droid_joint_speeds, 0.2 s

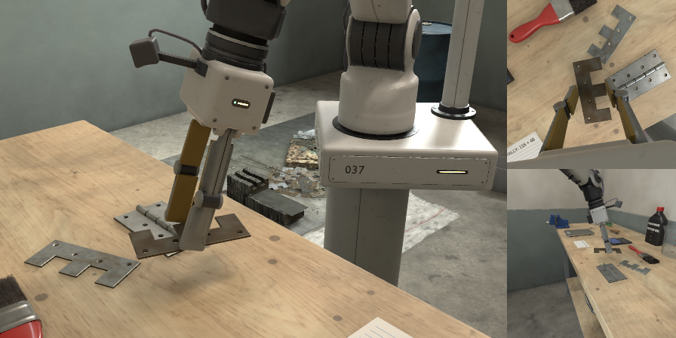R joints 22 33 87 -17 48 53, 571 -284 70, 13 -28 -95, -91 -42 0, 53. Camera 1137 -181 391, -91 -5 -42, -5 100 0

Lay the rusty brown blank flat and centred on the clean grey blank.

[0.32, 0.28, -0.47, 0.01, 0.21, 0.05, 0.70]
